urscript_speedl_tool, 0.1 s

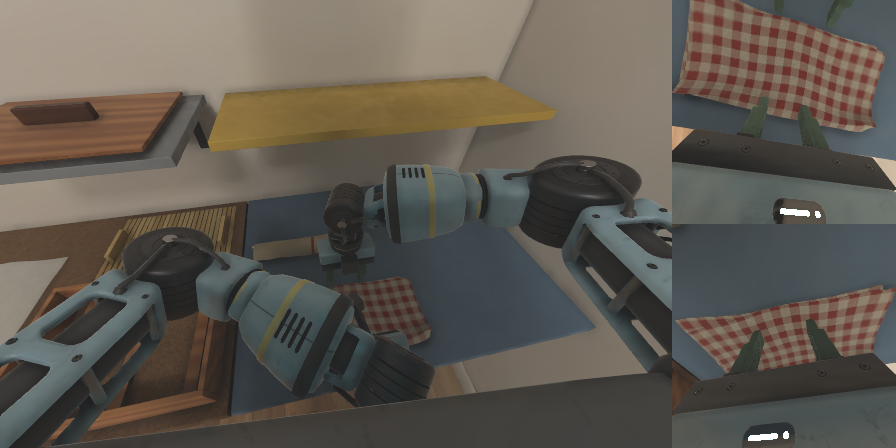R 23 493 282, 3 99 -11, 98 -1 19, 60. L 45 491 147, -9 88 47, 98 1 18, 42. Base. Head -6 47. Camera 550, 0 73 68, 100 0 0

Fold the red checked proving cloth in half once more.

speedl(in_tool([-0.002, -0.004, 0.002, -0.02, -0.01, -0.03]), a=5) # right
rq_move(116) # right
speedl(in_tool([0.000, 0.000, 0.000, 0.00, 0.00, 0.00]), a=5) # left
rq_move(157) # left
set_base([0.000, 0.000, 0.00])
set_head([0.00, 0.00])
